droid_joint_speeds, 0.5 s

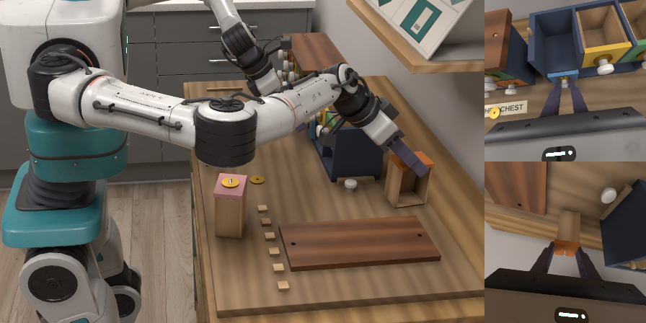R joints 91 41 -95 88 57 -54 53, 695 -202 112, 70 8 -71, -12 99 0, 51. L joints 93 29 -102 112 -127 79 -90, 531 86 61, 57 2 -82, 0 -100 -2, 24. Torso joints 392. Base. Camera 209 -1181 724, 13 85 -51, 99 -14 2

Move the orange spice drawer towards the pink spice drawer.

[0.08, 0.13, 0.05, 0.20, 0.10, -0.08, -0.09, 0.67, 0.00, 0.00, 0.00, 0.00, 0.00, 0.00, 0.00, 1.00, 0.000, 0.000, 0.000, 0.000]
